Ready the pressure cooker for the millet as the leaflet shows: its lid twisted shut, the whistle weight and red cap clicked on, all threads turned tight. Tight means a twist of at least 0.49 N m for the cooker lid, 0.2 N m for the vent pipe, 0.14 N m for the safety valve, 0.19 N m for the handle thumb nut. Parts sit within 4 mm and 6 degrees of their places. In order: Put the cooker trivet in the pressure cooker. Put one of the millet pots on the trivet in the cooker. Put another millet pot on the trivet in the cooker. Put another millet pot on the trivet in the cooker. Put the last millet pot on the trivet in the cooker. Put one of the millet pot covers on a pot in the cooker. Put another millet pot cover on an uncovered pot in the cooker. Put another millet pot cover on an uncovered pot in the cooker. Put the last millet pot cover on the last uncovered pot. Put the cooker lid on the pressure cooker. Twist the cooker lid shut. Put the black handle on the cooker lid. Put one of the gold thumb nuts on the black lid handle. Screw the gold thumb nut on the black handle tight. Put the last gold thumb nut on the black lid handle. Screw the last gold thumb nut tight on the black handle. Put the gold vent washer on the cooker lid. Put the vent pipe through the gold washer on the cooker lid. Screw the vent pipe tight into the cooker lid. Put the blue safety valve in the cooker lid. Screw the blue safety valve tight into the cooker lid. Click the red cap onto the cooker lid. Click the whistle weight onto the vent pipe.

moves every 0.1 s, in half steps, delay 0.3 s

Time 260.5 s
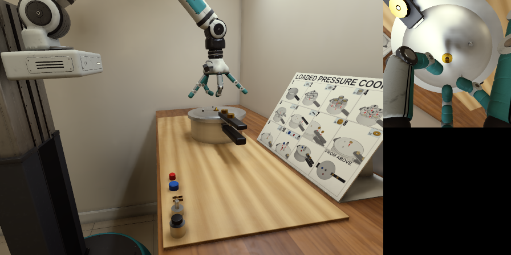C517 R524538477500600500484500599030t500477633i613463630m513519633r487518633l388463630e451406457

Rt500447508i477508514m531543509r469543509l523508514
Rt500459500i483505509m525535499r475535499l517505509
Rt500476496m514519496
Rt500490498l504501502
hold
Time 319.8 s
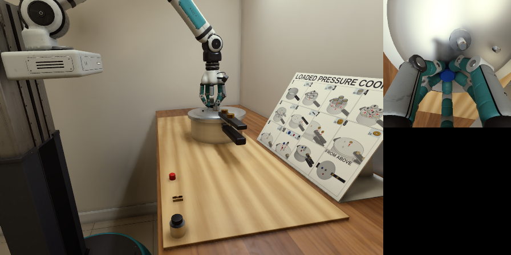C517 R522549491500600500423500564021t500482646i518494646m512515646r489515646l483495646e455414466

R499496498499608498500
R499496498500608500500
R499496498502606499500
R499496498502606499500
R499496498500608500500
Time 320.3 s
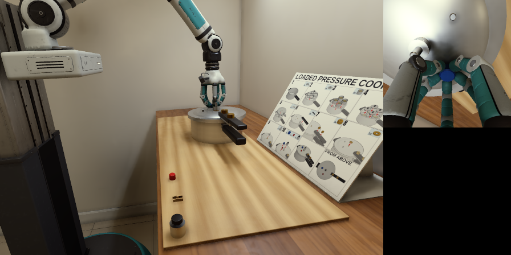C517 R522549491500600499511501599021t500481646i518494646m512515646r489515645l483494646e455414466

R499496498500608500500
R497496499500608500500
R499496498502608499500
R499496498502606499500
R499494498500606500500
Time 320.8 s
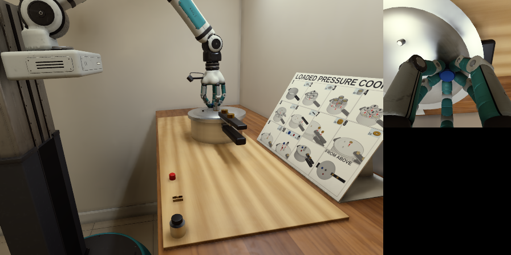C517 R522549491500600500593500536021t500481646i518494646m512515646r489515645l483494646e455414466

R499496498500608500500
R499496498499608498500
R499494498499608498500
R499496498502608499500
R499496498502606499500
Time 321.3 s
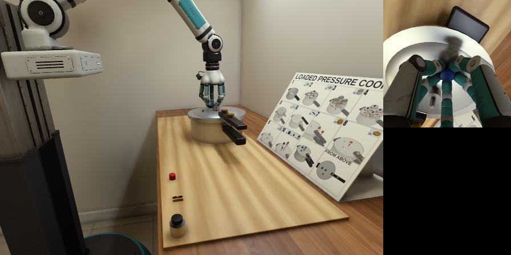C517 R521549491500600499587500451021t500481646i518494646m511515646r489515645l483494646e455414466

R499494498500606500500
R499494498500608500500t500507496i491503495m493493495r505492495l510503494
R499496498500608500500
R499496498499608498500
R499494498499608498500
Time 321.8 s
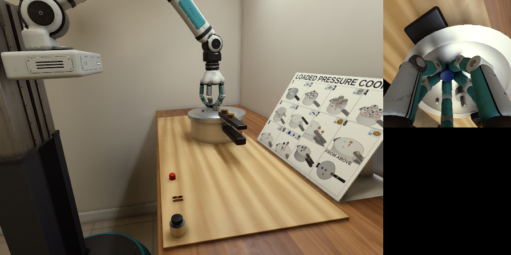C517 R521549491500600500507500400021t500481646i518494646m511515646r489515646l483494646e455414466

R499494498502606499500
R499494498502592499500t500504498i494501498m496495497r504494497l507502497
R499494498500550500500t500501499i499500499m499499499r501499499l502500499
R499496498500506500500t500499500i501500500m500501500r499500500l499500500
R499496498500478500500r499500500
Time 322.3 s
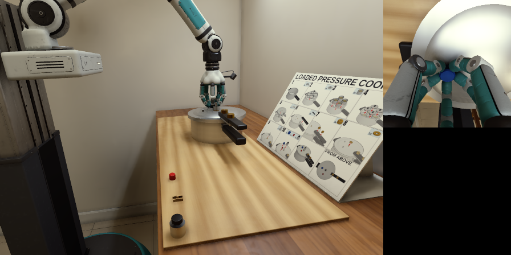C517 R522549491500600500423500436022t500482645i518494645m511515646r488515646l482494646e455414466

R498498496500458500500t500499500i501500500m500500499r499500500l499500500
R496498497500428500500t500499500m501500500l499499500
R496500497500404500500t500498500i502499500m502501500r500502499l498499500
R499498498500394500500
R498498496500392500500m501501500
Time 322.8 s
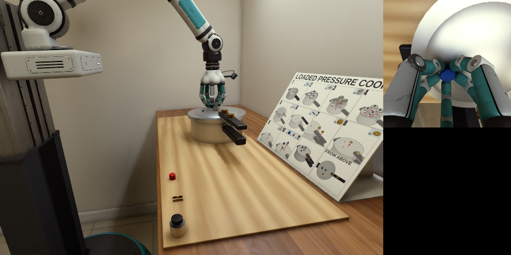C517 R522549492500600500450500414026t500480646i519494646m512517646r486516646l480494646e455414466

R496498497500392500500t500499500
R496498497500392500500t500498500i501500500m501501500l499500500
R499498498500392500500t500498501i502499501r499501501l498500500
R499498498500392500500t500498501m501501500r499502501l498499500
R498498496501392502500
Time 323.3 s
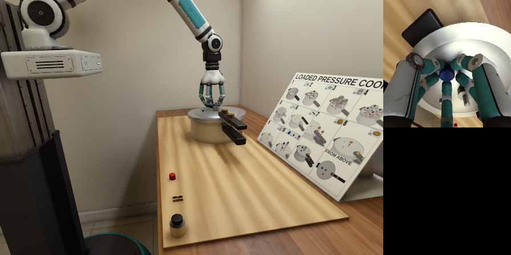C517 R522549492500600500536499407029t500478646i521493646m513518646r486518645l479493646e454414466

R498498496501392502500m500501500
R498498496500392500500
R497498499500392500500
R497498499500392500500
R499498498500392500500
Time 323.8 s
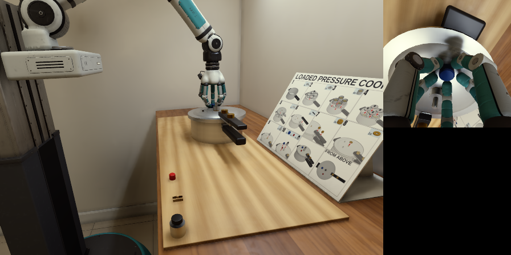C517 R522549491500600500598500479032t500476646i523492647m514519646r486520646l477492646e454414466

R498498496500390500500
R498498496500390500500
R498498496500392500500l499501501
R499498498500392500500
R499498498500392500500
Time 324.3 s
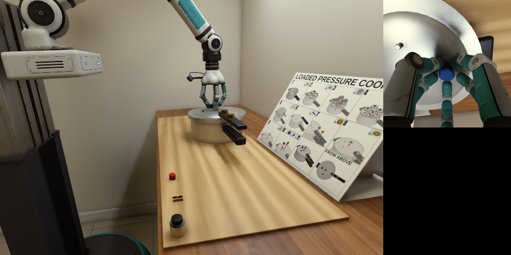C517 R521549491500600500570500571032t500476646i523492647m514520646r486520646l477492646e454414466

R497498499500392500500
R497498499500392500500
R499498498500392500500
R498498496500392500500
R498498496500392500500
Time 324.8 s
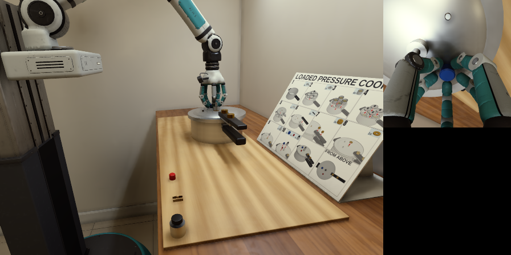C517 R522549492500600500479500598032t500476646i523492647m514520646r486520646l477493647e454414466

R499498498500392500500
R499498498500392500500
R496498497500392500500
R496498497500404500500t500502500i498501500m499499500r501499500l502501500
R499498498500438500500t500505500i496501500m498496500r503497500l505502500
